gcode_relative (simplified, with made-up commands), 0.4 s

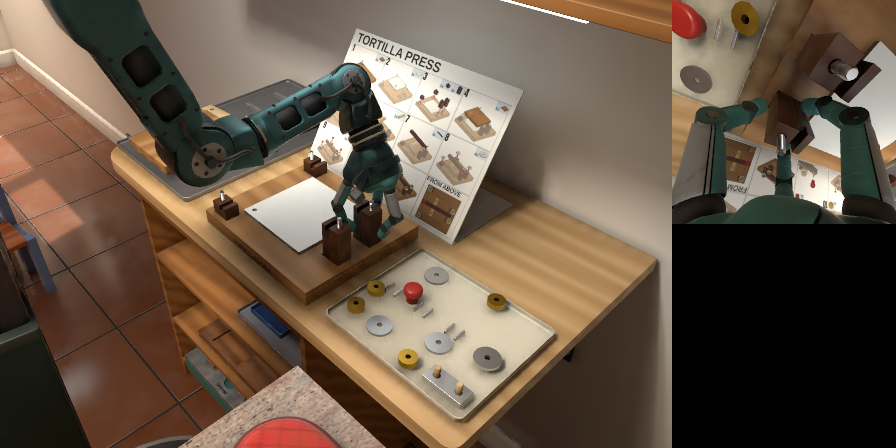R 490 -55 74, -1 4 -100, -11 99 4, 47, tips 0 -32 153, 28 16 152, -28 16 152. Base. Camera -37 -720 723, 45 65 -61, 82 -57 -1

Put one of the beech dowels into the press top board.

G91 G1 X-0.3 Y0.4 Z47.0 A0.0 B0.0 C0.0 S47.2
M100 (index) -0.1 -0.2 1.0
